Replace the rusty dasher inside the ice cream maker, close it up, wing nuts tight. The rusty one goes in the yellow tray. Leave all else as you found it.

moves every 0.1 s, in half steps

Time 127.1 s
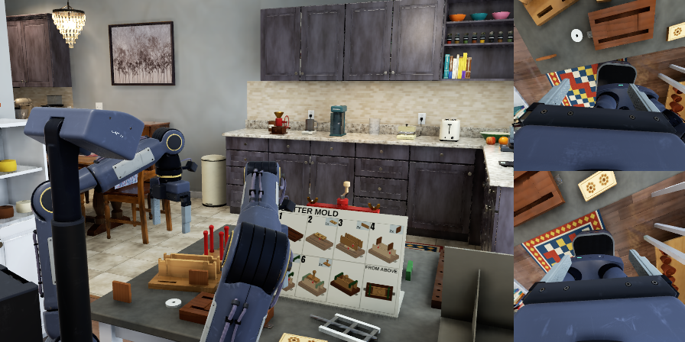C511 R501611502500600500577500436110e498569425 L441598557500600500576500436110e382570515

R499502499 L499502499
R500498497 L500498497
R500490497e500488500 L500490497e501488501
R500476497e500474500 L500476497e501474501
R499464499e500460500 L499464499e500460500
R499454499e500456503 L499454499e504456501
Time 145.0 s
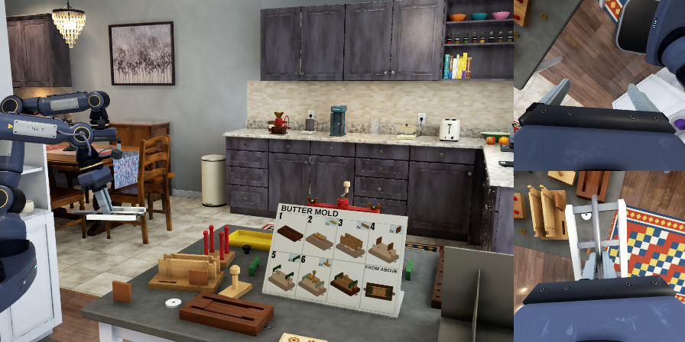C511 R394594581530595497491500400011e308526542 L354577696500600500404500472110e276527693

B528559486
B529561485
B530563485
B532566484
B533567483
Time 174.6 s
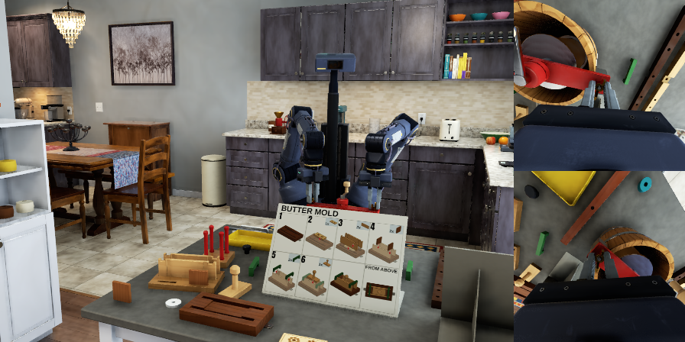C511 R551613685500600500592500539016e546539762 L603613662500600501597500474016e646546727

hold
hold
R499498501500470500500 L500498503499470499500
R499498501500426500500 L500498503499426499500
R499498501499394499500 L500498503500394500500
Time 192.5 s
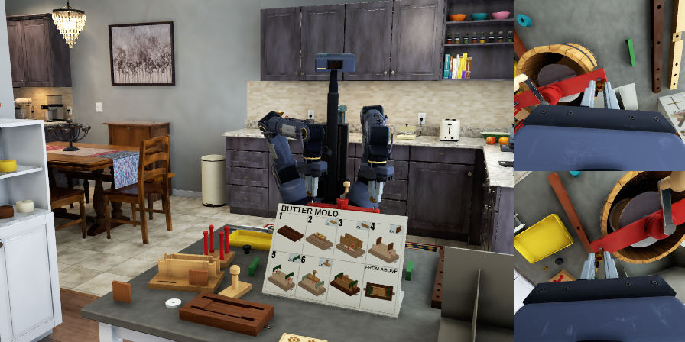C511 R549605685500600500571500429016e515546756 L605605662500600500569500427016e618536739

R415478502500534500500 L584478530500522500500
R394496501500544500500 L605494536500530500500
R383512502500546500500 L614510541501530499500
R385526502501542501500e453510514 L610522540501528499500
R395550500501540501500e456516507 L601548534500526500500
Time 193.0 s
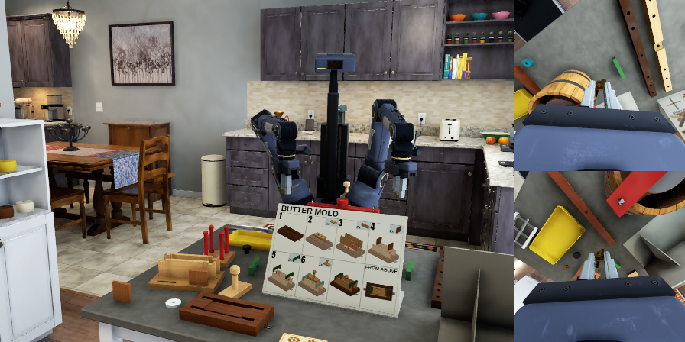C511 R524605685500600500543500410016e505545762 L630605670500600500551500414016e633530747

R411576500500542500500e460520502 L591572531500528500500
R434598502499546501500 L569594525500530500500
R450608501499550501500 L551604519499534499500
R469612502500550500500 L532612512499532499500
R480614501500548500500 L522616509500530500500
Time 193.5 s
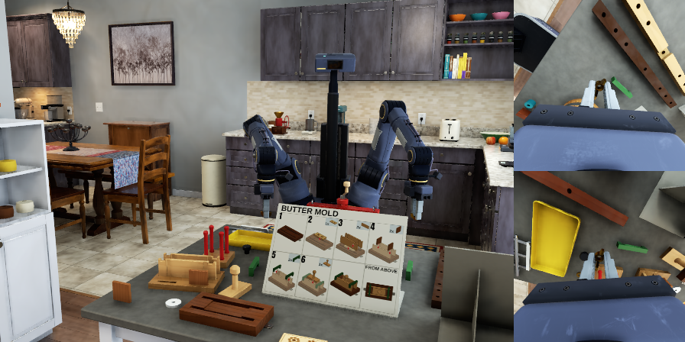C511 R507630685500600500502500400016e498550760 L647629676500600500526500403016e639533744

R489616503500544500500 L512618505500528500500
R494616503499540501500 L506618505500528500500
R499612501499536501500 L502612504497524500500
R500604503500532500500 L500604503497522500500
R500580503500524500500 L500580503499516501500
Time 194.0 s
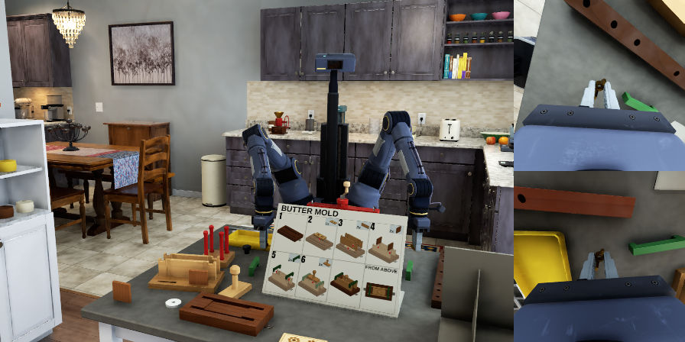C511 R506660685500600501468501405016e497560751 L648659676500600500503500400016e640543729

R499550501499514499500 L499552501500508500500
R501530501 L500532503500504500500
R500522503 L500522503
R500512503 L500510500
hold
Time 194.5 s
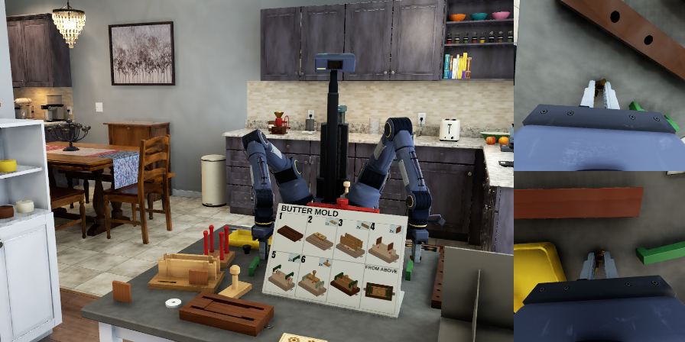C511 R506668685500600500462500408016e497564749 L649668676500600500498500400016e640548724

hold
R500500500 L500498500
hold
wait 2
R500500503500500500524 L499500501500500500540
hold
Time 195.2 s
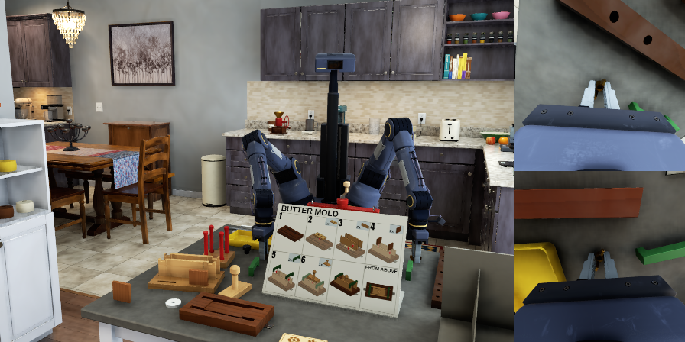C511 R506668685500600500462500408016e497564749 L649668676500600500498500400016e640548724

hold
hold
L500498503
hold
R500494500 L500496503
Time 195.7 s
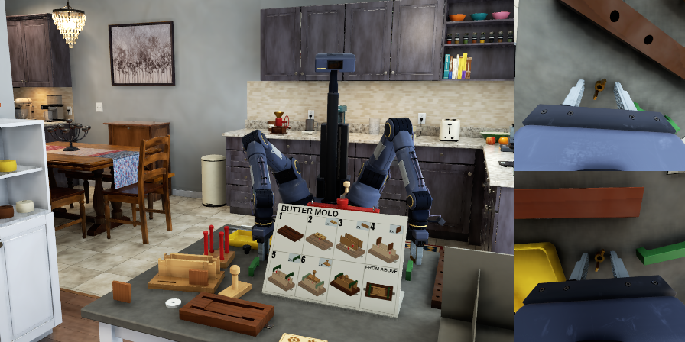C511 R506668685500600500462500408040e497564749 L648668676500600501498501400056e640548724

R500476503499502501500 L499474501
R502448504499504501500 L499442501
R510422519500510500500 L501408501
R520404532500518500500 L501388501
R531398544500540500500 L500378503
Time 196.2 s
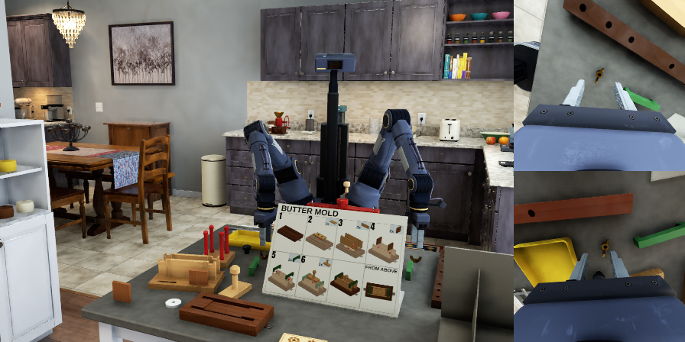C511 R509652689500600499453499412040e499555755 L648649676500600500498500400056e640540733

R534398549500564500500 L500374503
R535402553501574499500 L500374503500500500500
R537402555501572499500 L500376500
R538400556501566499500 L500374500
R538402556500562500500 L499374501
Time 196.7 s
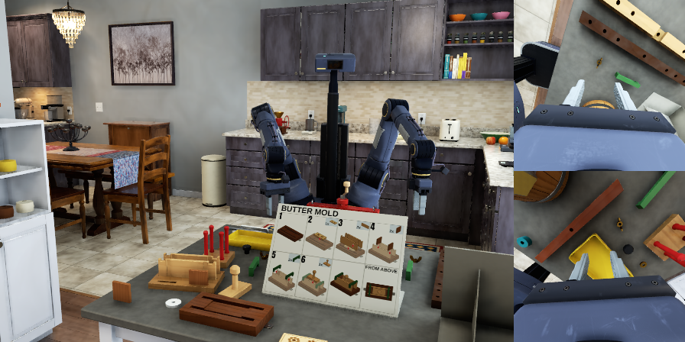C511 R518627702500600499411500454040e506537772 L648617676500600500498500400056e643531748

R535406553501556501500 L487378502
R534412552503552500500 L473382500500502500500
R525434538501538499500 L452408500500526500500
R517456526501526499500 L435436498500560500500
R508478515500514500500 L415466496501582499500
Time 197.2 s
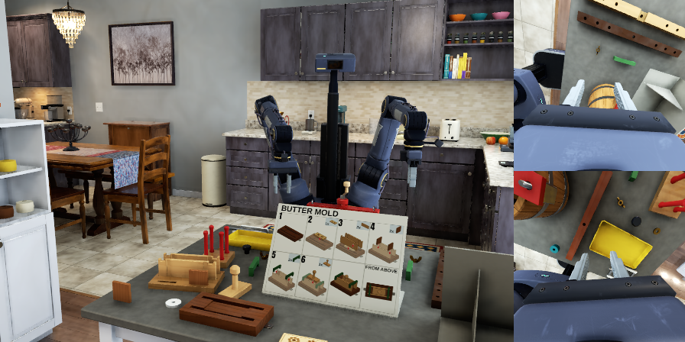C511 R524610712500600500401500487040e510529786 L640594676500600500480500402056e643528754

L399484495501590499500
R500498503 L392494497500590500500
L388498499500590500500
L388498499500588500500
L387500497500590500500
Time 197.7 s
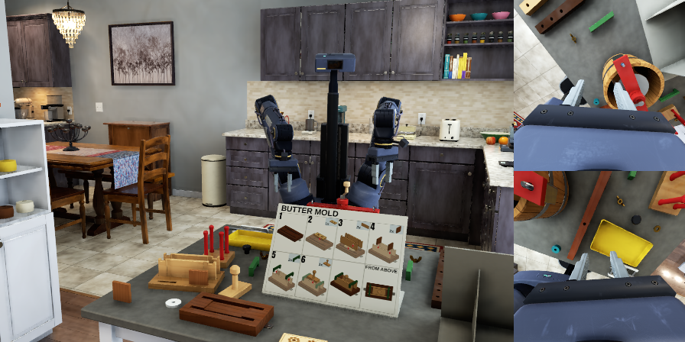C511 R525609712500600500401500490040e510529787 L610592675501600500411501454056e636530749

L388500496499590501500
L389500497500588503500
L391498499501586501500
L395498497500584500500
L418500499500566500500
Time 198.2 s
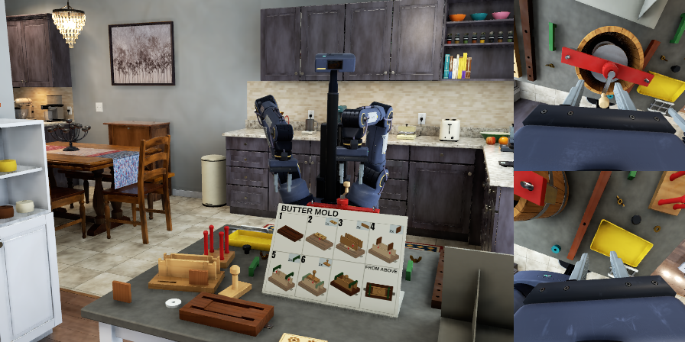C511 R525609712500600500401500490040e510529787 L582592673500600500404500527056e625534741

L446500500499544501500
L475498501499522501500
hold
L500498503
L500500503500500500500
hold
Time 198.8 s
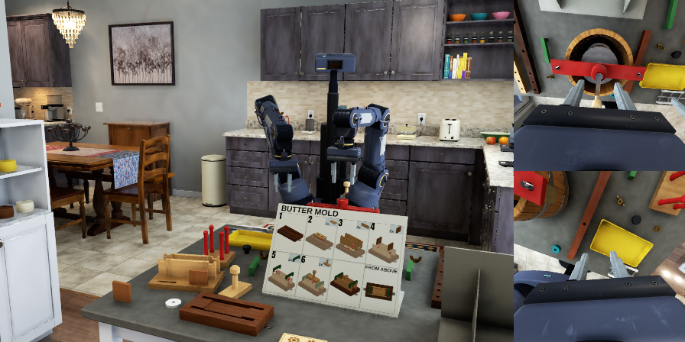C511 R525609712500600500401500490040e510529787 L577592673500600500409500541056e621536739

hold
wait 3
R501498501 L504498501
R503498500
hold
hold
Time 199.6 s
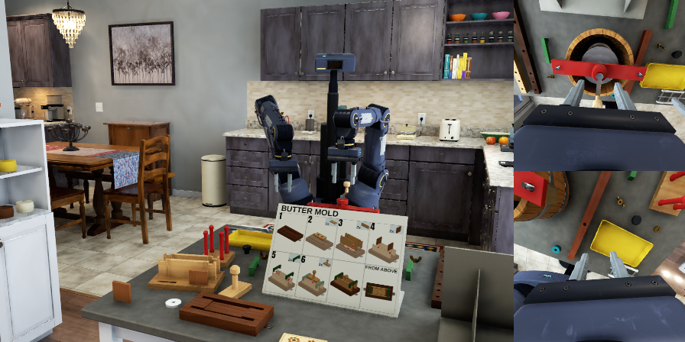C511 R525609712500600500401500490040e510529786 L577592673500600500409500541056e621536739

hold
L500530503
L500560503
L500576503
L501568501
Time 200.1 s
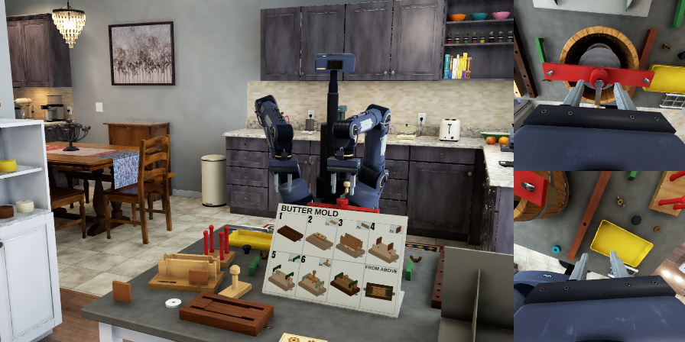C511 R525609712500600500401500490040e510529786 L577604673500600500409500541056e621537738

L501562501
L501550501
L500530503
hold
hold
hold
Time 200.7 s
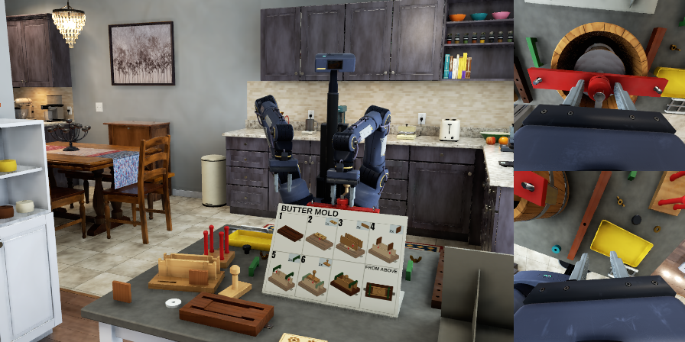C511 R525609712500600500401500490040e510529786 L577613673500600500409500541056e621538736

hold
L500498503500500500468
hold
hold
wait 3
L501494501
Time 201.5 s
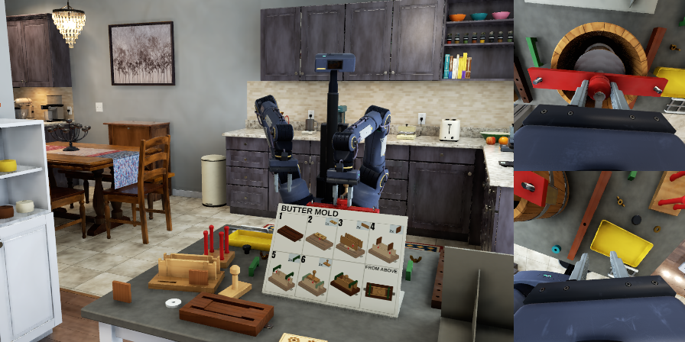C511 R525609712500600500401500490040e510529786 L577613673500600500409500541040e621538736

L501478501
L501458501
L500444503
L503440506
L514446515
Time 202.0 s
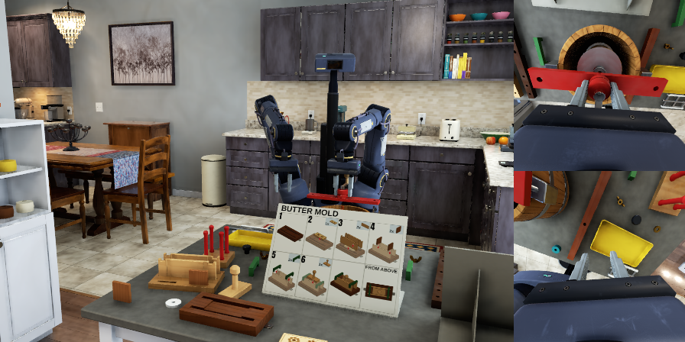C511 R525609712500600500401500490040e510529786 L578603674500600500409500541040e622537738

L530452527
L559468551
L583486569
L595504580
L593518581
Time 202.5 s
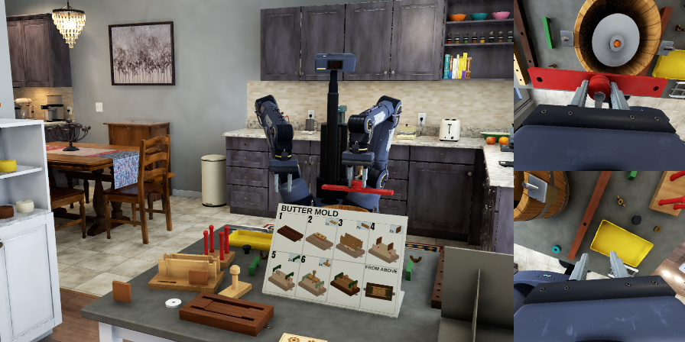C511 R525609712500600500401500490040e510529786 L595599688500600500409500541040e636529751

L588544576
L574568564
L558592549
L540604536
L525614526
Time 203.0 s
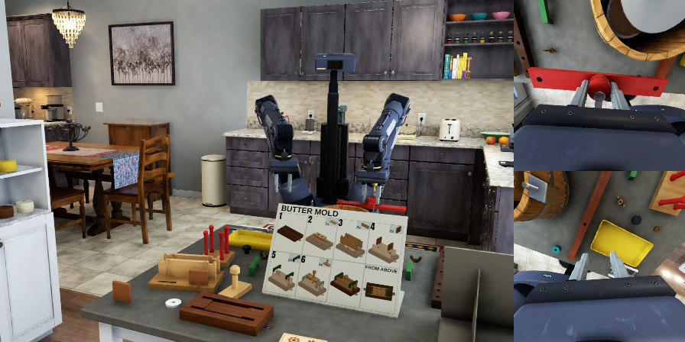C511 R525609712500600500401500490040e510529786 L611621701500600500409500541040e648526761

L518618519
L509618511
L505620507
L503616503
L500606503
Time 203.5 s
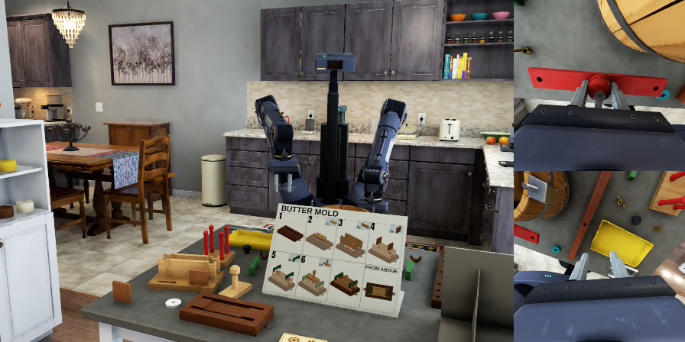C511 R525609712500600500401500490040e510529786 L613653703500600500409500541040e640531746

L500582503
L500554503
L500532500
L499522501
L500510500
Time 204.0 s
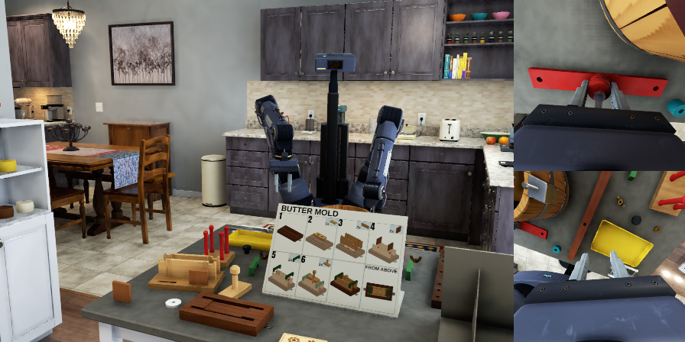C511 R525609712500600500401500490040e510529786 L613665703500600500409500541040e634538735

hold
R500500503
hold
L500496500
hold
hold
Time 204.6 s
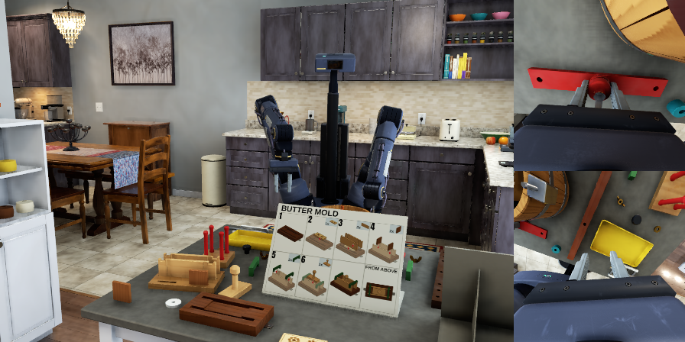C511 R525609712500600500401500490040e510529786 L613665703500600500409500541040e634538735

L500496503
hold
L500498503500500500516
hold
hold
hold
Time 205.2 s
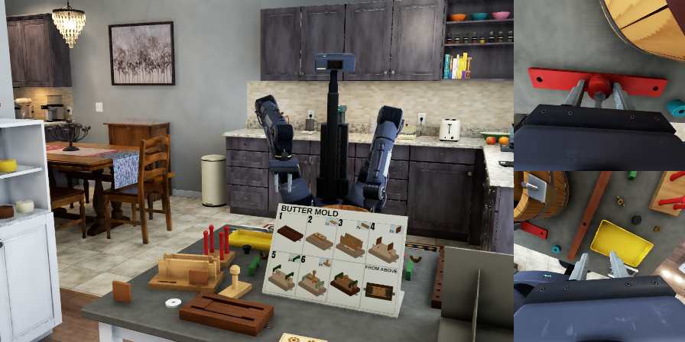C511 R525609712500600500401500490040e510529786 L613665703500600500409500541053e634538735

hold
hold
L500492503
L500464503
L499432501
L500400500
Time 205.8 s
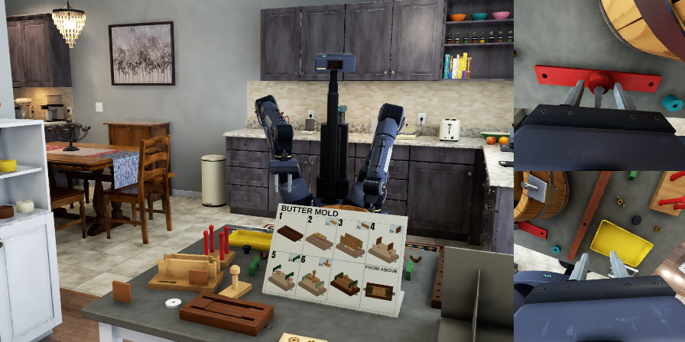C511 R525609712500600500401500490040e510529786 L613658703500600500409500541056e637535740

L500384500
L500378500
L496376499
L490376493
L484380488
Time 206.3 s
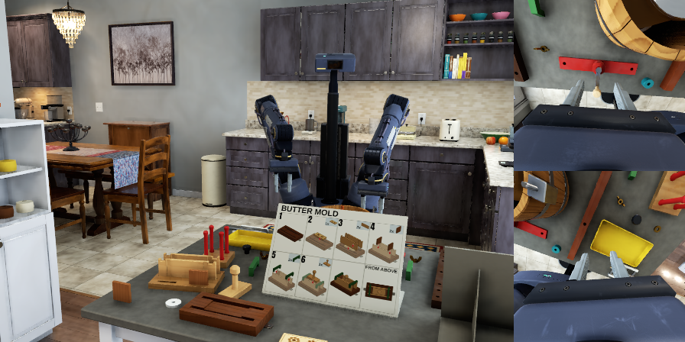C511 R525609712500600500401500490040e510529786 L612628702500600500409500541056e647527759

L472384477
L460394467
L441408452
L426432439
L411464428
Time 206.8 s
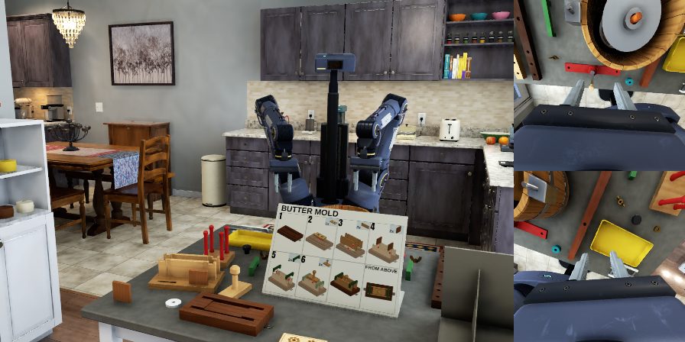C511 R525609712500600500401500490040e510529786 L600603692500600500409500541056e642527756

L410492424
L407512421
L419524432
L441536452
L466538472
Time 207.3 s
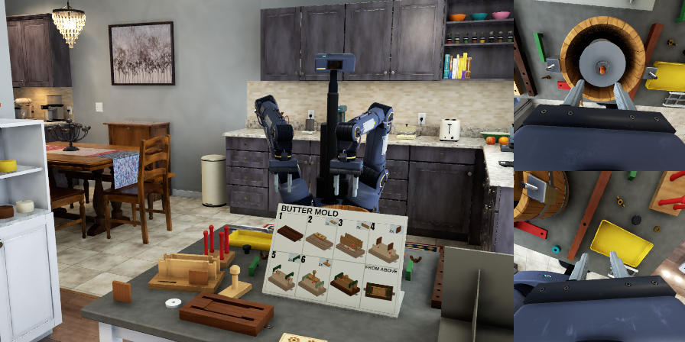C511 R525609712500600500401500490040e510529786 L580604676500600501409500541056e624536739

L487524488
hold
L500500500
hold
hold
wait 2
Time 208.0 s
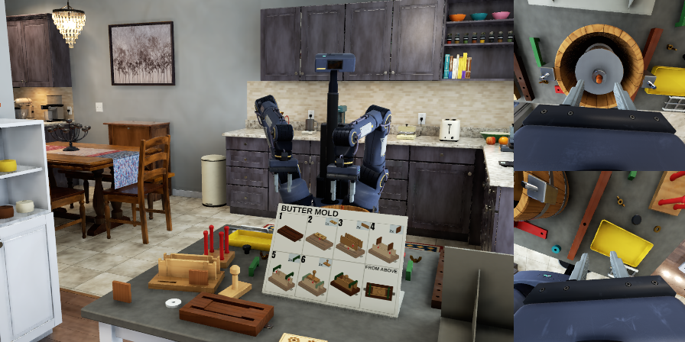C511 R525609712500600500401500490040e510529786 L577609673500600500409500541056e622538737

L502518504500500500496
L502538504
L503550503
L501546501
L501542501
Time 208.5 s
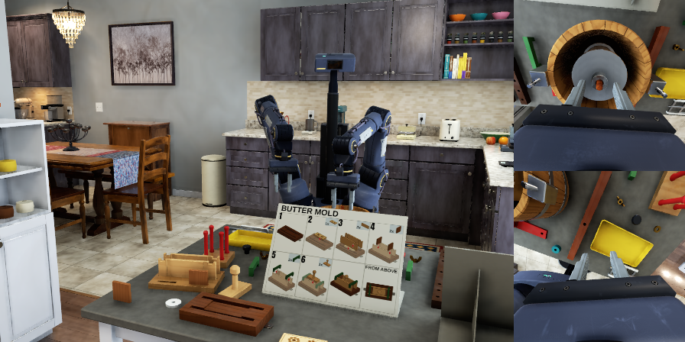C511 R525609712500600500401500490040e510529786 L577618674500600500409500541052e621539735

L501534501
L501522501
hold
hold
hold
R501498501500500500494 L500498503499500501466
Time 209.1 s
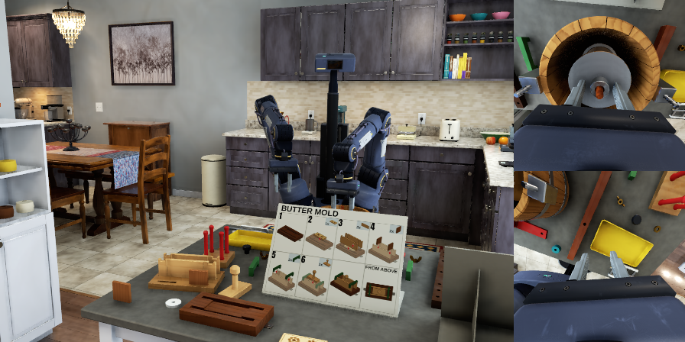C511 R525609712500600500401500490040e510529786 L577623673500600500409500541052e621540734

hold
L500498503500500500500
hold
hold
hold
L501482501
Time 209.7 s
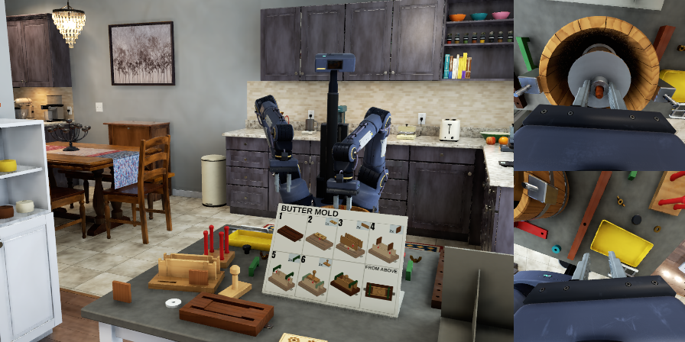C511 R525609712500600500401500490034e510529786 L577623673500600500409500541033e621540734

L501450501
L504416501
L511394499
L538398488500504500500
L578424473500506500500
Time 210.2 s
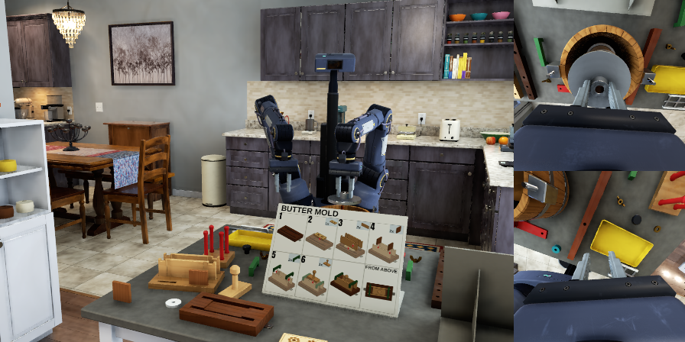C511 R525609712500600500401500490034e510529786 L580603673500600500409500542033e624537738

R510490495497502500500 L609454463500508500500
R526472486490506499500 L621468458500510500500
R550462472480514498500 L623472460500512500500
R571466457467520497500 L618476461500510500500
R589476443459524501500 L618478461499510499500
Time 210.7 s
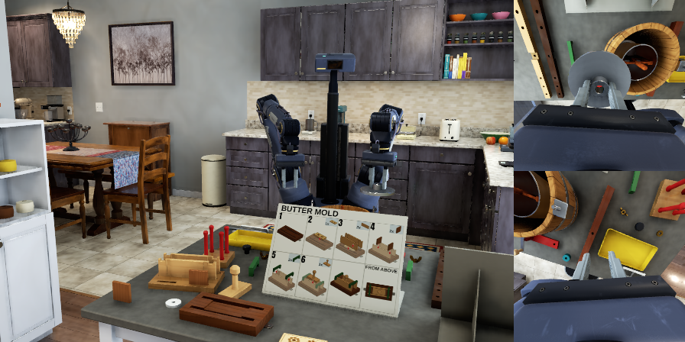C511 R534603706500599487400500498034e513528788 L609594662499600500413499550033e635537736

R597484437455526502500 L614480463499508499500
R599490438456526504500 L596482468499508499500
R597492440459526504500 L568488478
R597496440459526506500 L538492488
R594498437457526509500 L514496496500502500500
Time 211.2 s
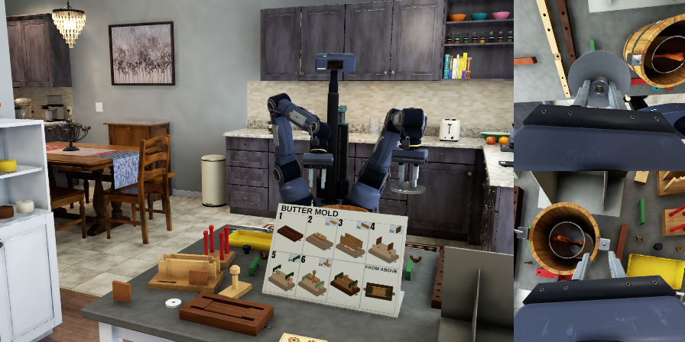C511 R558601690490588453402500521034e527527783 L631591654500600500416500554033e641541732

R595504440457526512500
R588510444460524512500
R570518458465520512500
R545526471475514510500
R521524486486508506500
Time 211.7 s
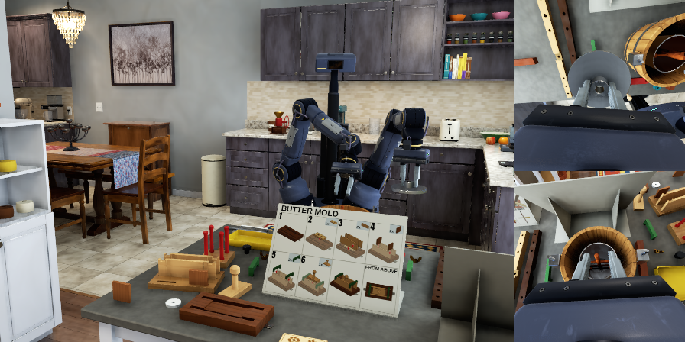C511 R578604677471568433408500539034e553532775 L631591654499600500416500555033e641541732

R507514495493504502500
hold
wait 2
R499498501
hold
hold
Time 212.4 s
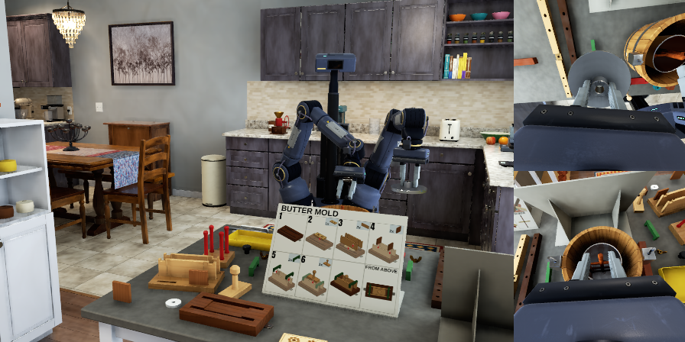C511 R579606676470566431409500541034e557533775 L631591654499600500416500555033e641541732

hold
hold
hold
R496500504 L496496504
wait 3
R496514496 L499498501
R494532492
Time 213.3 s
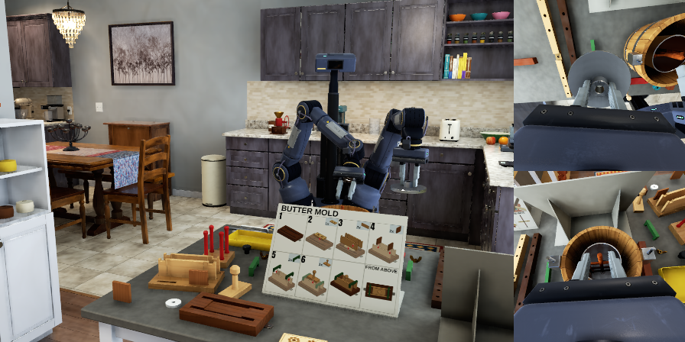C511 R579607676470566431409500541034e557533774 L631590654499600500416500555033e641541732

R491546489
R492546490
R492540490
R494534492
R497520497
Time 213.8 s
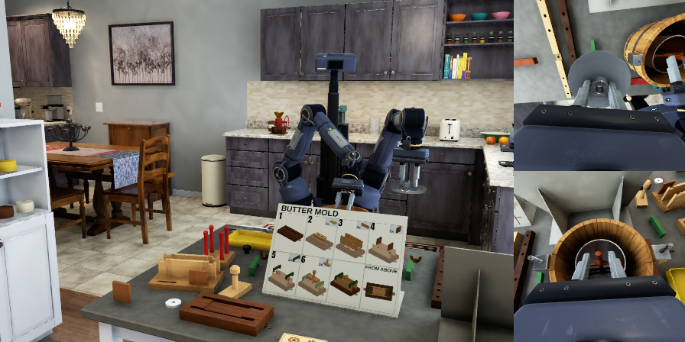C511 R577618673470566431409500541034e560537770 L631591654499600500416500555033e641541732

hold
hold
R499498501
R499498501500500500466
hold
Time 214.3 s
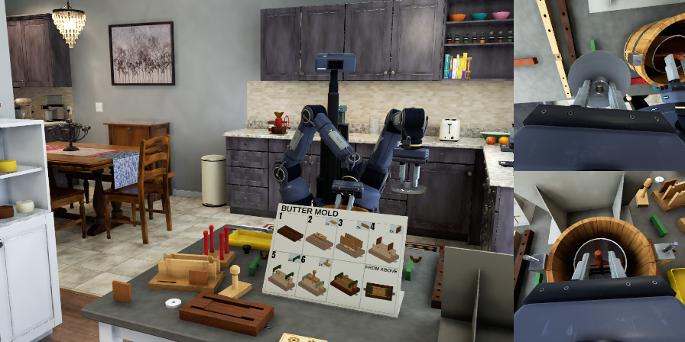C511 R577619673470566431409500541034e561538769 L631591654499600500416500555033e641541732

hold
hold
hold
hold
R497494503
R497470503
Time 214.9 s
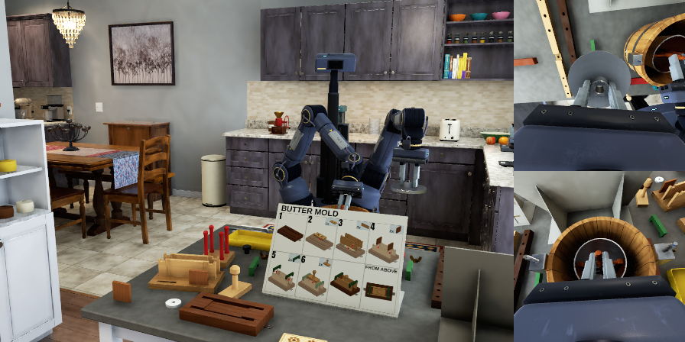C511 R577619673469566432409500541011e561538769 L631591654499600500416500555033e641541732

R499438501
R500402503
R500382503
R499368504
R497370503
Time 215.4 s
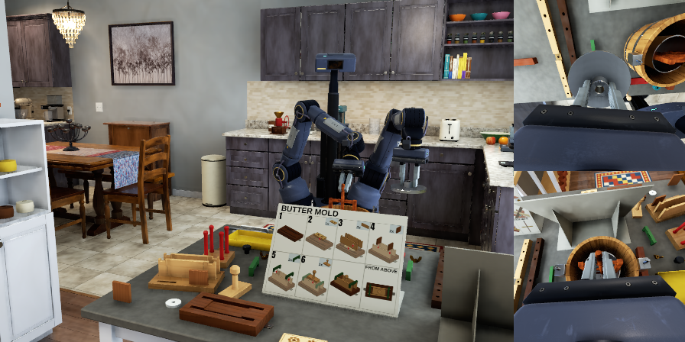C511 R577596673469566432409500541011e553532775 L631591654499600500416500555033e641541732

R499368501
R493376505500502500500
R471396520507510495500
R442418537515518492500
R412456556522526488500
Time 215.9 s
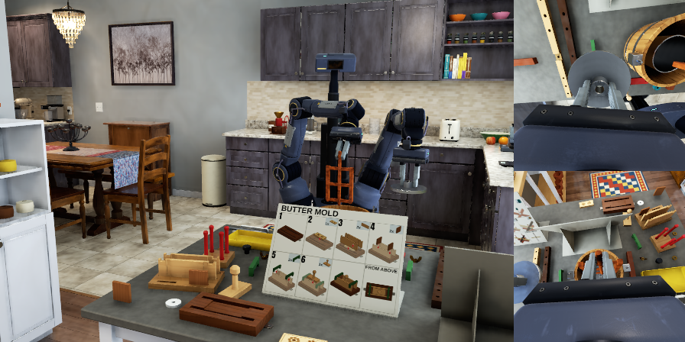C511 R572568676467571438411500546011e547529778 L631591654499600500416500555033e641541732

R393486568525532485500
R388506574525532482500
R386510575523530483500
R388508574522530482500
R388508574520530481500
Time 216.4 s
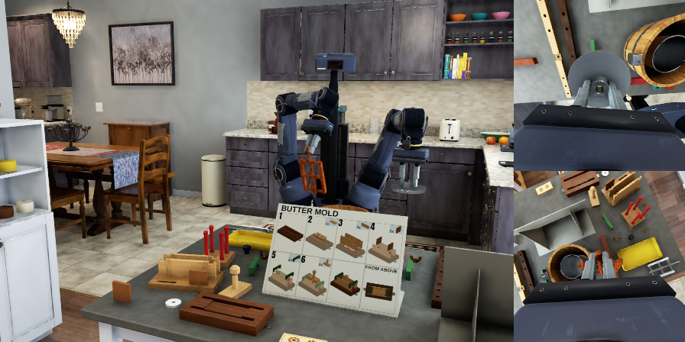C511 R544567694466587463426500568011e532525787 L631591654499600500416500555033e641541732

R391508574519530479500
R388508577519530479500
R392508572519528479500
R392506572517528478500
R392506572516530477500
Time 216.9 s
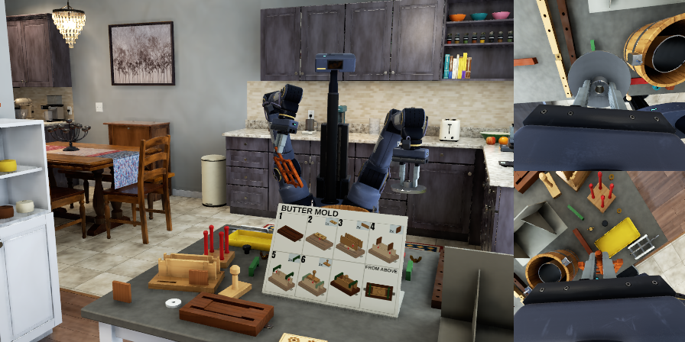C511 R517570712477596485446500584011e518524798 L630591654499600500416500555033e641541732

R396504571514528475500
R396506571513528474500
R395506569511530473500
R400516566511530473500
R404532564511532470500
